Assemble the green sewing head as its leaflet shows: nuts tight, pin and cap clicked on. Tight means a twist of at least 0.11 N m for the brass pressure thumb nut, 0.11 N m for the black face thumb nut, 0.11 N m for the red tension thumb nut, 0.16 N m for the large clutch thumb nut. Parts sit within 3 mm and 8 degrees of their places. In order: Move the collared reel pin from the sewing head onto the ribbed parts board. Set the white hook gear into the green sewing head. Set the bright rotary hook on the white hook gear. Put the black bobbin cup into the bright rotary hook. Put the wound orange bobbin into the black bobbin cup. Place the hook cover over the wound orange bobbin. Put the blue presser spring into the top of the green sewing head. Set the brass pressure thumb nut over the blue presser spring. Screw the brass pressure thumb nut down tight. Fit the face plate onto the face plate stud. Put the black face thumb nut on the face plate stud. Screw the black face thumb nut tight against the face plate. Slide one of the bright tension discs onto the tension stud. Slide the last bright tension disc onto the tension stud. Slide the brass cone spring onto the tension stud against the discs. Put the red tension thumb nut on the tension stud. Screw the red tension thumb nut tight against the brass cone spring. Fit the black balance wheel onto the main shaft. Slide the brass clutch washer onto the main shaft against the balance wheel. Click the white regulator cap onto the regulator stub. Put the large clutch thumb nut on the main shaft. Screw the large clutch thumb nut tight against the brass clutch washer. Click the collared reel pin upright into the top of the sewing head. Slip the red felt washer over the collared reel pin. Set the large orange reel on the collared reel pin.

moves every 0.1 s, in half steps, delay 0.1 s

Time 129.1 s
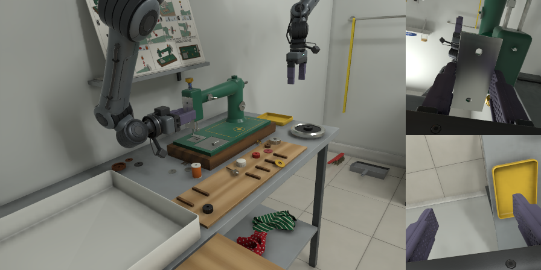C521 R604570570500600500431500427094e655448596 L486567471568501573427500568043e466492402

L469500546
L466498558
L478500553
L496500537
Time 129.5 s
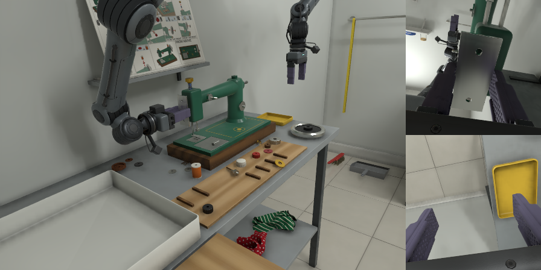C521 R604570570500600500431500427094e655448596 L481567479569500573427499569043e463493410

L509500525
L514500517
L514500517
L509500509
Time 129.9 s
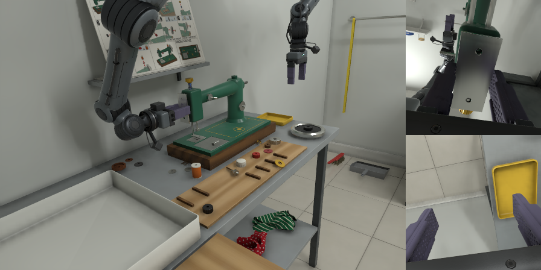C521 R604570570500600500431500427094e655448596 L482567485569500573427500569043e464495412

hold
hold
hold
L505500506
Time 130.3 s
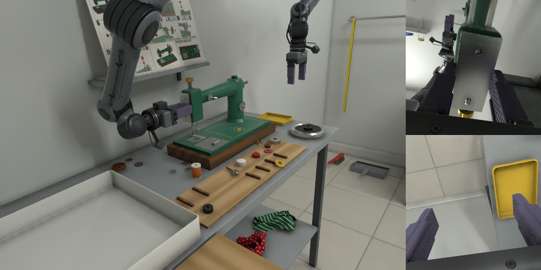C521 R604570570500600500431500427094e655448596 L483567487569500573427500569043e465496411

L507500509
L505500508
hold
hold
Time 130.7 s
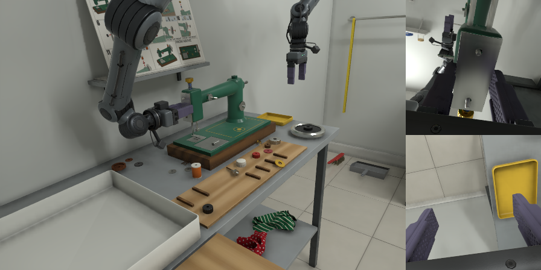C521 R604570570500600500431500427094e655448596 L484567487569500573427500569043e466496411

L500500504500500500513
hold
hold
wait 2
L500500500
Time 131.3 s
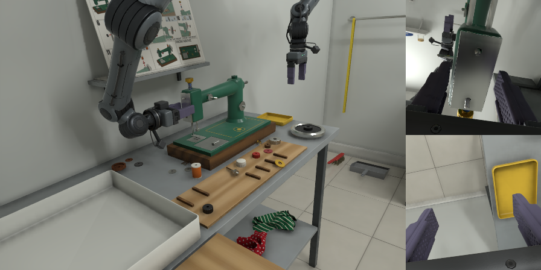C521 R604570570500600500431500427094e655448596 L484567488569500573427500569056e466496411

L498500496
L484500480
L473500461
L496498444
